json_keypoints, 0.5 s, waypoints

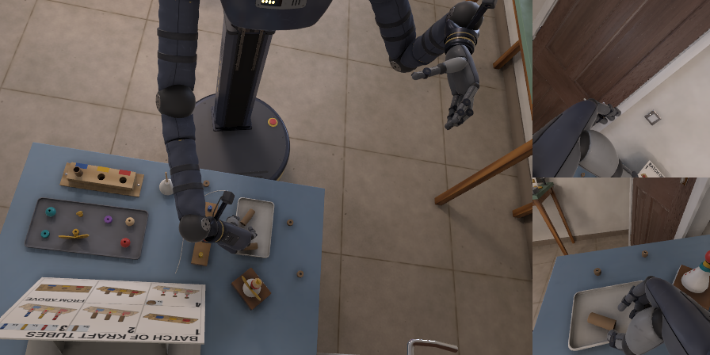R 552 -98 46, -51 29 -81, 67 73 -15, 18, tips 15 23 124, 15 70 125, 6 44 74, -10 40 66, -21 39 59. L 457 249 535, 48 -87 -13, -87 -49 5, 96, tips 15 12 123, 21 -106 124, 4 -106 125, -13 -107 122, -28 -104 102. Camera 849 -274 1194, -35 21 -92, 15 98 17
{"right": {"points": [613.1, -132.5, 143.1, 539.4, -111.6, 48.8, 565.0, -83.5, 42.9], "thumb": [14.8, 23.4, 124.2], "index": [15.4, 70.0, 125.2], "middle": [6.4, 43.7, 74.1], "ring": [-9.6, 40.3, 65.9], "little": [-21.2, 39.0, 59.3]}, "left": {"points": [399.7, 353.2, 550.1, 406.4, 220.7, 537.8, 507.6, 277.1, 532.2], "thumb": [15.0, 12.0, 123.1], "index": [21.1, -105.6, 124.2], "middle": [4.0, -106.2, 125.3], "ring": [-12.6, -106.9, 121.5], "little": [-28.2, -104.4, 102.2]}}

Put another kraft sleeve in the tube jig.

{"right": {"points": [598.8, -124.8, 117.8, 525.4, -103.0, 23.5, 551.0, -75.2, 17.7], "thumb": [15.0, 24.1, 124.2], "index": [15.3, 70.5, 125.1], "middle": [6.3, 43.8, 74.3], "ring": [-9.6, 40.5, 65.5], "little": [-21.0, 39.0, 59.3]}, "left": {"points": [398.9, 353.2, 550.2, 405.5, 220.6, 538.0, 506.8, 276.9, 532.5]}}
